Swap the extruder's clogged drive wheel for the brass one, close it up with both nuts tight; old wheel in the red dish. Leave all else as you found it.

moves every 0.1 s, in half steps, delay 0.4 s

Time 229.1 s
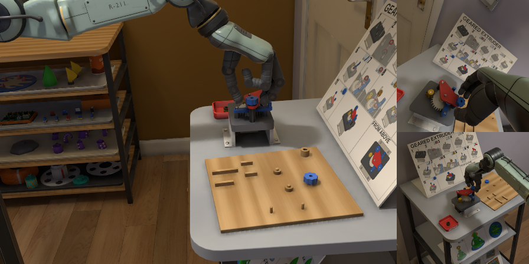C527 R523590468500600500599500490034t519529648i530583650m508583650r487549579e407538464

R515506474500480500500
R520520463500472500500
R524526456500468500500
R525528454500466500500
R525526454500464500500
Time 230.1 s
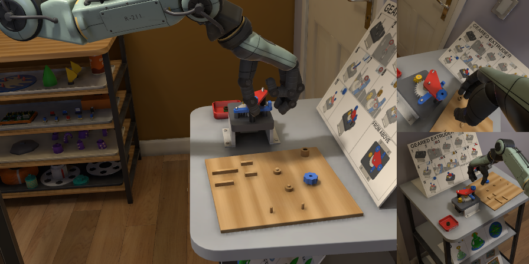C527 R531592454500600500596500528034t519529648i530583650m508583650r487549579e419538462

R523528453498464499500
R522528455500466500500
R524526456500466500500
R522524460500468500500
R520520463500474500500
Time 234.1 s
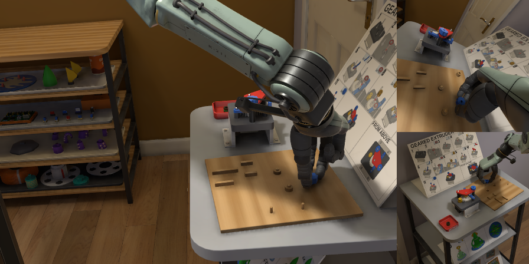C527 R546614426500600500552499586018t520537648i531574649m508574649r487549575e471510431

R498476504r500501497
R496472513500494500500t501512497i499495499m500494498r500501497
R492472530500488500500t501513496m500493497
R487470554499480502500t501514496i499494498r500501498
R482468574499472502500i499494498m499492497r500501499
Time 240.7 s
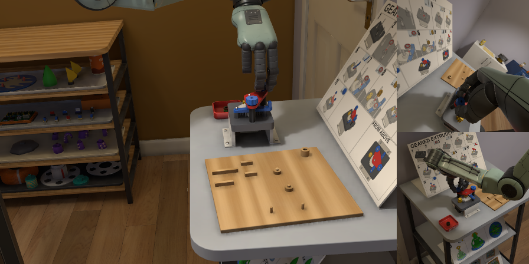C527 R532590486500600500512500401019t519536649i531575649m506573649r487551567e447530481

R500500500501428498500t501499501r500499507
R500500500501434498500r500500505
R500500500501436498500
R500498500504440497500m501499500r500500502
R501498498504444497500
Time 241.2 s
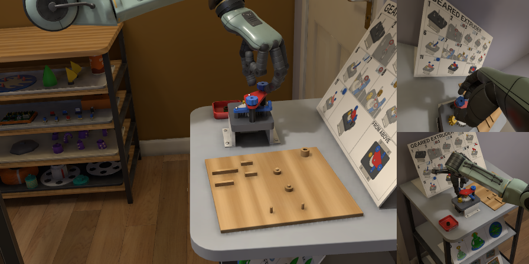C527 R531590486499600499576500436035t519529648i531583649m507583649r487548575e427536472

R501498498501446498500
R503498499501446498500
R502500501501448498500
R500500500501448498500
R501498498500448500500
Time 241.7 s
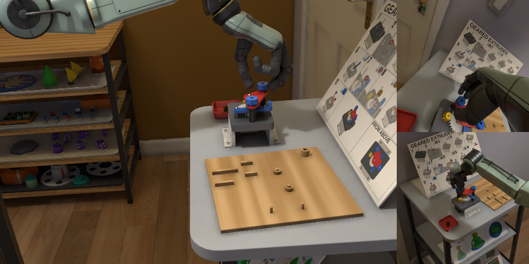C527 R531590485499600500599501488034t520529649i531583649m508582649r487548580e417538466

R501498498502448501500
R500500500502444501500
R501500498500440500500
R503500499500438500500
R503500499502436501500
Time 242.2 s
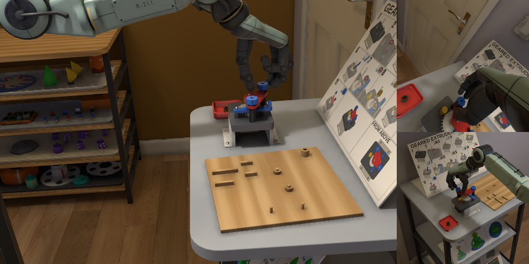C527 R531590485500600499592500538034t520529649i531583649m508582649r487548580e419538465

R501500498501428503500
R500500500499424502500
R500500500499420502500
R500500500499414502500
R503498499499412502500t500503500i499499500m500498500
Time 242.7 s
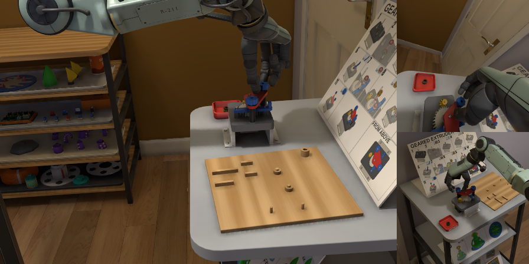C527 R531590485501600500554499584034t520529649i531583649m508582649r487548580e431536463

R502498501499412502500t500505500i499496500m500496500
R500498500498414504500t500505500
R500498500498442504500t500505500m500496500
R500498500499478502500t500504500i500497500m500496500
Rt500504500i500497500m500496500
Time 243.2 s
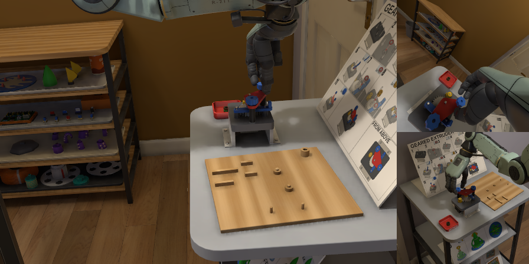C527 R532590485502600500476500597032t520531649i531582649m508581649r487548580e455527461

Rt500499500i500497501m500496501
R500500500499502502500i500497501m500499501
R500500500499530502500i500496500m500501500
R500502500500566500500i500494500
R498500499500586500500t500507498i500495498m500495498
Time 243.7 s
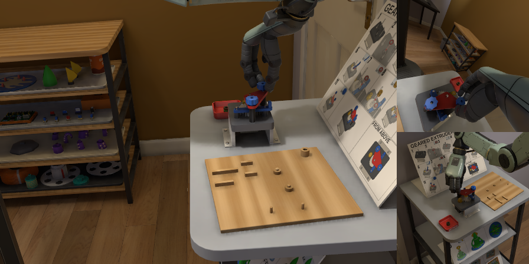C527 R532590485501600501445500583021t519536649i530577650m508575650r487548580e468520463

R496498498500592500500t502522494i499490497m499488496r500501497
R498500499501590498500t504534487i497484493m499482492r500500496
R500500500499586497500t505536485i497483493m499481491
R500500500499582497500i497482493m499480491r500500497
R500498500501576498500r500500497
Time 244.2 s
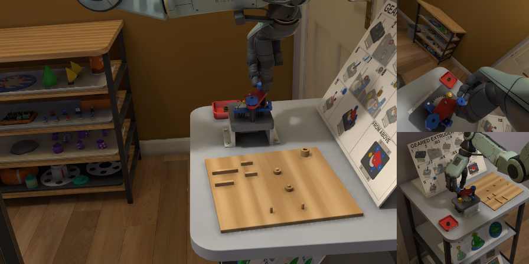C527 R531590485499600500492500600018t519536648i531573650m508575650r487548580e457527461

R500498500501568498500r500500497
R500500500499564497500r500501497
R500500500498560499500r500501497
R500498500500556500500
R500498500500554500500r500501497
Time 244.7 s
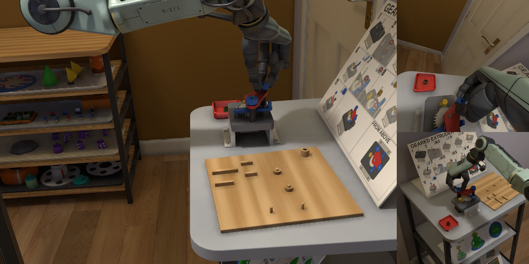C527 R531590485499600500565500576015t520539648i532572650m509574650r487549574e432536463

R500498500498554499500
R500500500499552497500
R500498500501552498500r500501498
R500498500500552500500
R500500500500554500500
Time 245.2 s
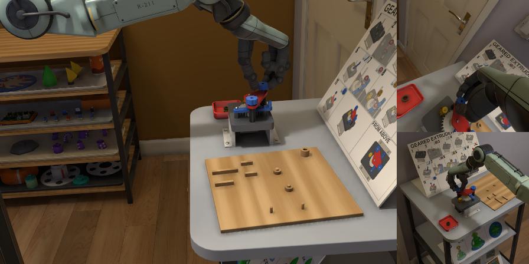C527 R531590485499600500596501529014t520539648i532572650m509574650r487550569e419538465

R500498500500556500500
R500498500499556502500
R500500500499556502500
R500500500500562500500
R500498500500568500500
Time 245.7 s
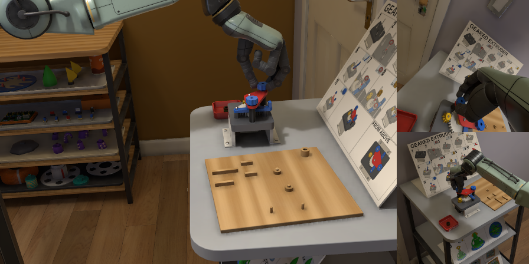C527 R531590486500600500599500484014t520539648i532572650m509574650r486551567e417538466

R500498500499570502500
R501500498501576503500
R501498498502580501500
R500498500499576502500t502520493i497491497m499489495
R500498500499564502500t500502500i500499500m500499500
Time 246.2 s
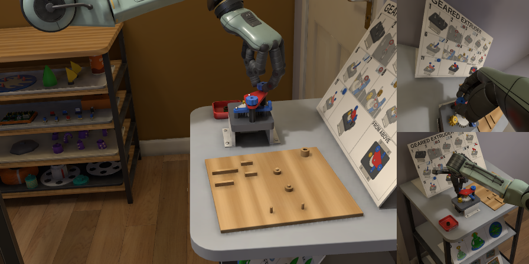C527 R531590486501600500573500431014t520539648i532572650m509574650r487551567e426537471

R498498499499544502500t500499500i500501500m500501500
R498500499
R498500499502488501500t500500499i500501499m500501499
R498500499502450501500i500501500m500501500
R498500499500424500500t500497500i500504500m500504500
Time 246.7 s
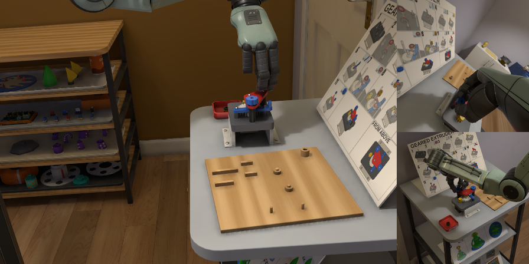C527 R532590486501600500507500400017t520537649i532572650m509574650r487551567e445530481

R498500499500416500500t500493500i500510500m500508500r500498505
R498500499501418498500t499492500i499510500r500497508
R500500500501422498500t499496500i499505500m499504500r500497508
R500500500501430498500r500499507
R500500500502436496500m499499500r500500505
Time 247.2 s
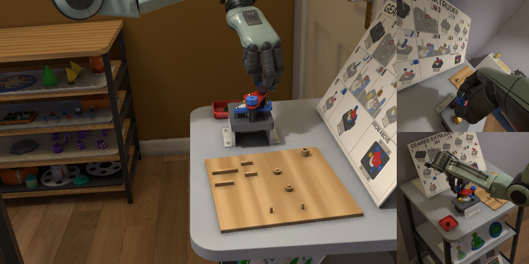C527 R531590486499600500543500409023t520535648i532576650m509578650r487551567e438533478

R500498500502438496500
R500498500501442498500
R501498498501446498500
R501500498501448498500
R500500500501448498500
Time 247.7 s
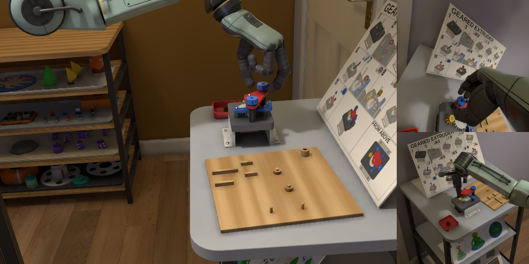C527 R531590486499600500590501457035t519529648i531583650m508583650r487548578e422537469

R500498500501448498500
R501498498501448498500
R501500498501450498500
R501500498502450501500
R501500498502446501500
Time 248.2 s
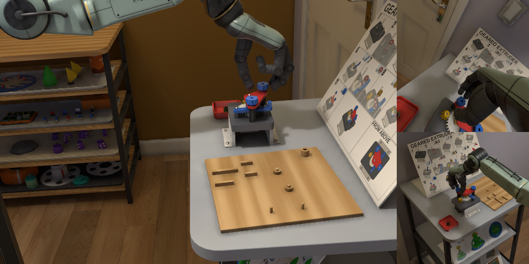C527 R531590486500600500600500508034t519529648i531583650m508582650r487548579e417538466

R500500500500442500500
R502500501500440500500
R501500498499438502500
R501500498499432502500
R501500498499426502500
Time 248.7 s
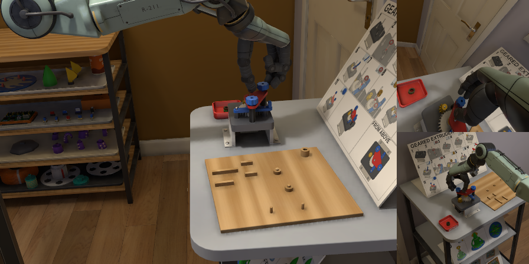C527 R531590485501600500583499556034t519529648i531583650m508582650r487548579e422537465

R501500498501422503500
R502500501501416503500
R502500501499412502500m500498500
R500500500499412502500t500504500i500496500m500495500
R500498500499412502500m500495500
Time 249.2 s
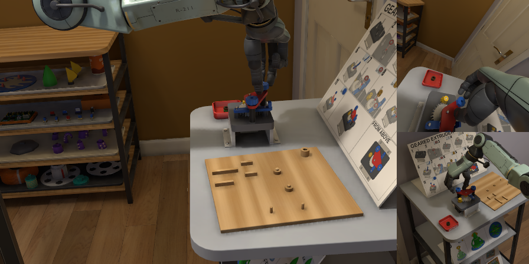C527 R531590485501600500531500595034t519529648i531583650m508582650r487548579e438534462

R499498502498432504500i500496500m500495500
R499498502496468503500t500503500i500496500m500495500
Rt500503500i500496500m500495500
Rt500503500i500496500m500495500
Rt500503500i499495500m500499499
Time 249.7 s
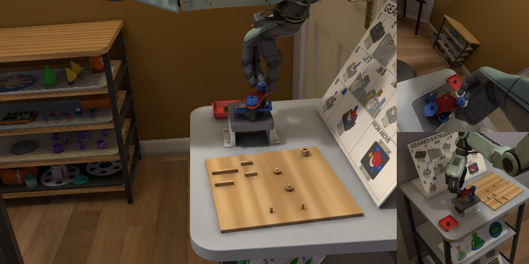C527 R532590485501600501452499587027t519532648i531579650m508578650r487548579e464523462

R501500498500520500500t500499500m500500499
R501502498500556500500i500495500
R498500499500580500500t501509498i499496498m500494498
R498500499500590500500t502524493i498490496m500487495r500501497
R501500498501592498500t504535487i497484494m499481492r500500496
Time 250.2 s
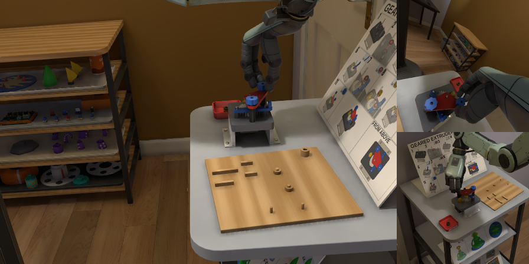C527 R532590485500600500447500585020t519535649i531574650m508574650r487548579e468520464

R501500498501588498500t504535486i497483494
R500500500501584498500i497483493m498480491r500500497
R500500500501578498500r500500497
R500500500499570497500r500500497
R500500500498566499500m501483492r500501497
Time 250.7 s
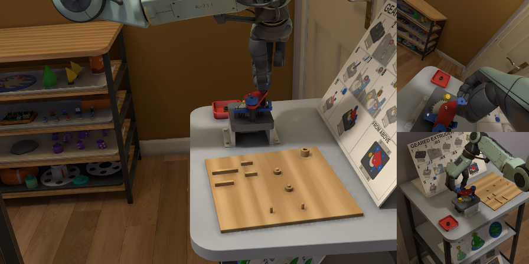C527 R531590485499600500522500598015t520538648i531572650m508573650r487549576e447531461

R500500500498562499500r500501497
R500500500501556498500
R500498500501552498500r500501497
R500500500500552500500
R500500500498554499500
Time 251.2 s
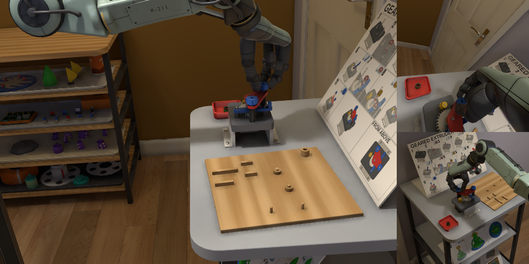C527 R531590485499600500580501560014t520539648i531572649m507572649r487549572e426537464

R500498500498554499500t502533486r500502499
R500500500500552500500
R500500500500552500500
R500498500500554500500
R500500500500556500500
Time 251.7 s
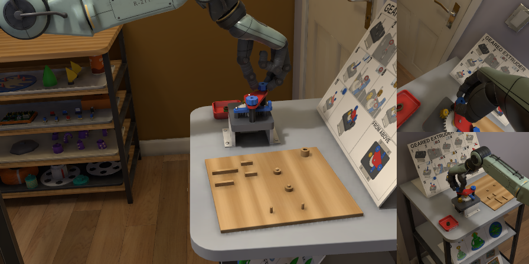C527 R531590485500600500599500512014t520539648i531572649m507572650r486550568e417538465

R500500500500558500500
R500500500500560500500
R500500500499564502500
R500498500499570502500
R500500500502574501500
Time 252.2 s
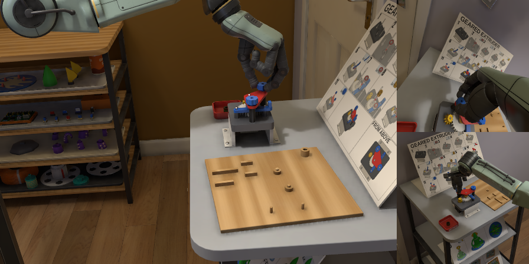C527 R531590486500600500592500461014t520539648i531572649m507572650r486552568e419538467

R500500500502578501500
R500498500499580502500t501524491i497488496m500487494
R500498500499568502500t500507498i499496499m500496498
R500498500499550502500t500499500i500501500m500501500
R498500499501526503500
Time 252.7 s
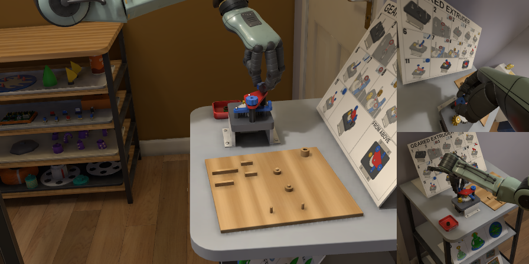C527 R531590486501600501548500412014t520539648i531572649m507572650r486552568e432535474

R498500499502500501500i500501500
R500500500500460500500t500500499m500501500
R500500500500428500500t500498500i500503500m500503500
R498500499500418500500t500494500i499508500m500509500r500498504
R498500499501418498500t499492501i499509500m500510500r500499506
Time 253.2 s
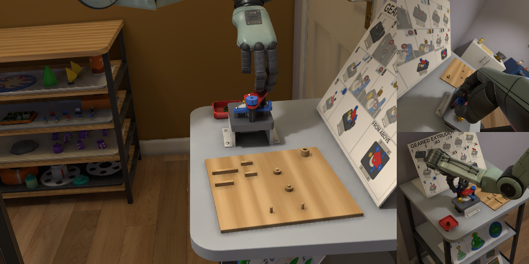C527 R532590486500600500503500400019t520536648i532574650m507574650r486552568e448529481

R500500500501420498500t500495501i499506500m501506500r500499506
R500500500501428498500t500499500i500502500r500499506
R500498500501434498500r500498505
R500498500501438498500t500501500m500499500r500498505
R500500500501440498500
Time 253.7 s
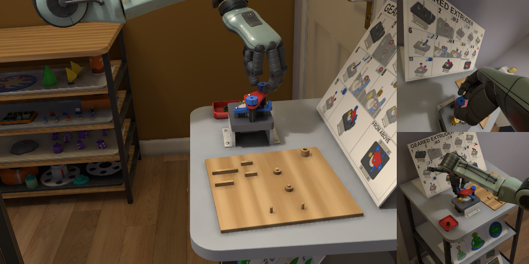C527 R531590486499600500565501424034t520530648i531582650m507583650r487551572e431535474

R498500499501444498500
R501498498502448496500
R501500498501448498500
R501498498503448499500
R500500500503448499500
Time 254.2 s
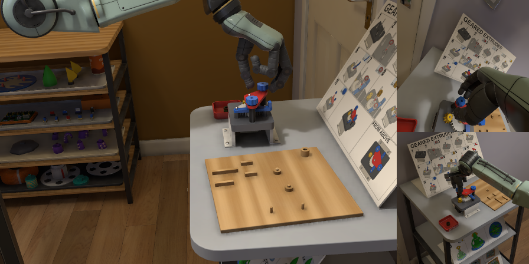C527 R531590486499600499597501475034t520530649i531583650m508583650r487548579e419538467

R500500500501450498500
R501500498500450500500
R503498499500448500500
R501500498500444500500
R501500498502440501500
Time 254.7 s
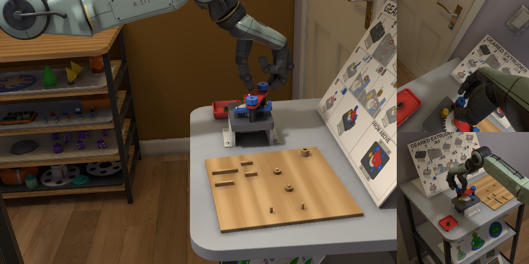C527 R531590486500600500597500525034t520530649i531583650m508583650r487548579e417538465

R500500500501440503500
R500500500499434502500
R501500498499426502500
R501500498499422502500
R503500499501418503500
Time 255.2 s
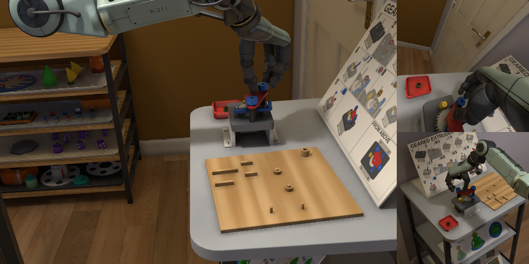C527 R531590485501600500570499571034t520530649i531583650m508583650r487548579e426537464

R502500501501414503500m500499500
R502498501499412502500t500504500i500497500m500496500
R500498500499412502500t500505500i500496500m500495500
R500498500499422502500t500505500i500495500m500494500
R499498502498456504500t500505500i500495500m500494500
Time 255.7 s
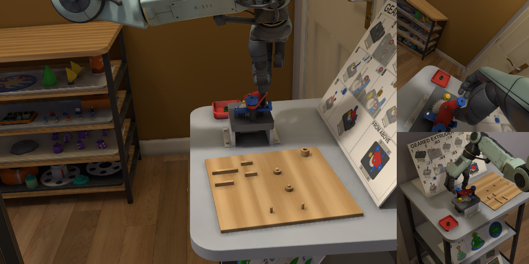C527 R532590485501600500504500600034t520530649i531583650m508583650r487548579e447531461

Rt500504500i500495500m500494500
Rt500504500i500495500m500494500
R498500499498500499500t500499500i500495500m500499500
Ri500495500m500500499
Rt501511497i499496499m500493497
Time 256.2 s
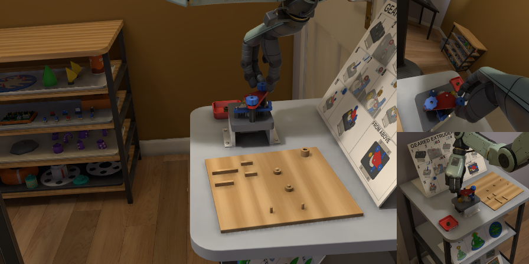C527 R532590485500600501445499583021t520535649i531577650m508575650r487548579e468520463

R501500498500512500500t502525493i498492497m499487495r500500497
R501500498500546500500t503530490i497489496m499485494r500500496
R498500499500574500500i498488495
R498500499500586500500t503530489i497486495m499484493r500500497
R498502499500592500500t504535485i497483493m499481491r500500497
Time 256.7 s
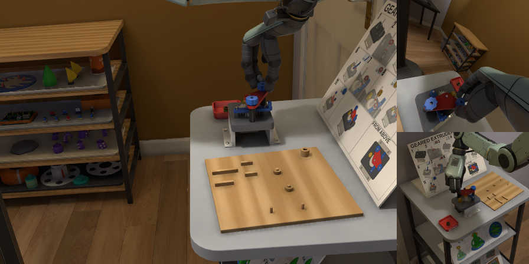C527 R532590486500600500446500584017t519536649i531572650m508573650r487548579e468520464

R498500499501590498500t504537484i497483493m499480490r500500497
R497500501501584498500m499481491r500501497
R497500501501580498500r500501497
R499500502499572497500r500501497
R499500502498568499500
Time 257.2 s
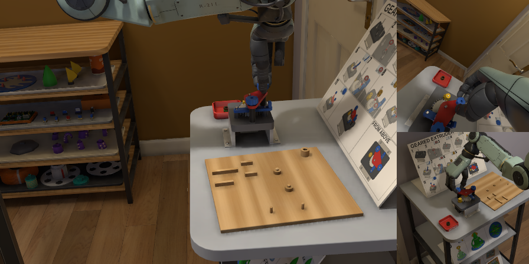C527 R532590485499600500517500599015t519539649i531572650m508572650r487548574e449530461

R499500502500564500500i496482493r500501498
R500500500501558498500
R500500500499556497500
R499500502498554499500r500502499
R500498500498552499500
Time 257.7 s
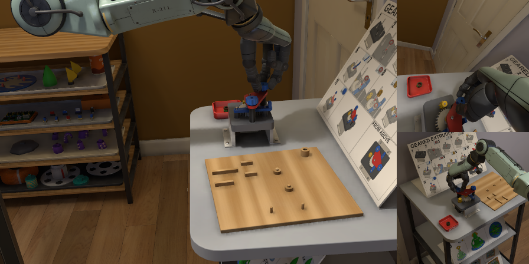C527 R531590485499600500577501563013t519539648i532572650m506572650r487550569e427537464

R500500500500552500500
R502500501500552500500
R500498500500552500500
R500498500500554500500
R502500501500556500500
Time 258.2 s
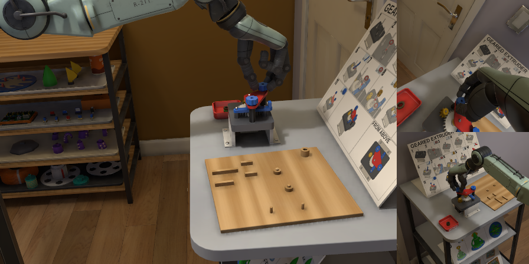C527 R531590485500600500599500516013t519539648i531572650m506572650r487552568e417538465

R500500500500556500500
R500498500499558502500
R500500500499564502500
R501500498499570502500
R501500498499574502500
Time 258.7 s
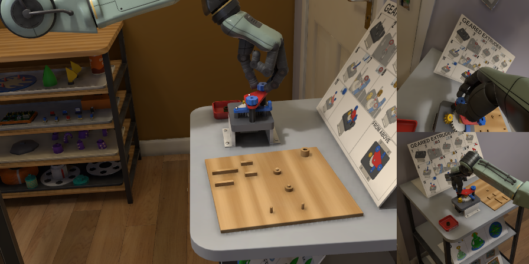C527 R531590486501600501593500464013t519539648i531572650m506572650r487552568e418538467

R500500500499578502500
R501500498501580503500t504531488i496484494m501484493
R501498498501570503500t501513496i498493498m501493497
R501498498499556502500t500500499i501500500m499500500
R500500500499534502500t500500499i501500500m499500500
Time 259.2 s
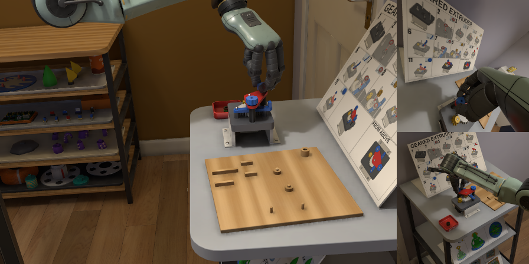C527 R531590486501600500551500414013t519539648i531573650m506571650r487552568e431536474

R500500500502510501500t500501500i500501500m499501500
R498500499502472501500t501501500i499502500
R498500499502436501500t501499500i499503500m500502499
R498500499500420500500t501496500i500507500m500507500r500499502
R498500499500418500500t500492500i500509500m501511499r500497507
